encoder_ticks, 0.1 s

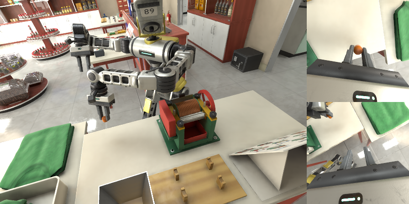R joints 100 70 -65 124 -78 88 22, 395 -220 315, 41 30 -86, 58 -81 0, 35. L joints 94 16 -87 84 -101 94 89, 516 42 177, 25 9 -96, 38 -93 1, 25. Torso joints 379. Base. Camera 746 579 661, -57 -52 -63, -60 79 -11
3189,2839,1306,3453,1159,3049,2300,35,3123,2225,1054,3001,894,3114,3066,25,379,0,0,2048

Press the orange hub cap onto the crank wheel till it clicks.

3190,2839,1306,3454,1158,3049,2301,35,3165,2294,1087,3074,941,3168,3066,0,379,0,0,2048
